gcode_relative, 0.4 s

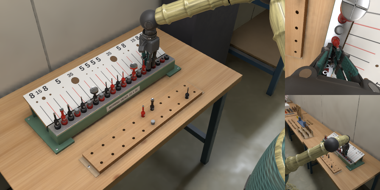R 797 -396 118, 0 0 -100, 97 -24 0, 13. Base. Camera 219 600 1043, 37 -61 -70, -85 -53 0

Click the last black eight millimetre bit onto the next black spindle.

G91 G1 X-0.1 Y0.2 Z-9.7 A0.0 B0.0 C0.0 S0.3
